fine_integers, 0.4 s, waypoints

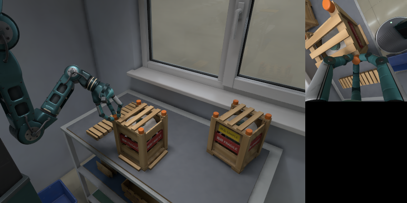R 312 -190 251, 8 -33 -94, -24 91 -34, 18, tips 0 -17 151, 15 9 151, -16 9 151. Base. Camera -281 -651 775, 77 36 -53, 40 -92 -4
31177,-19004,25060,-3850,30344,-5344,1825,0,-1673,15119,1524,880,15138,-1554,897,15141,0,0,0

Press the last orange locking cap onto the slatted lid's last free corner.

31165,-18962,25546,-3866,30452,-5190,318,0,-828,14772,724,80,14738,-643,-9,14645,1,0,1
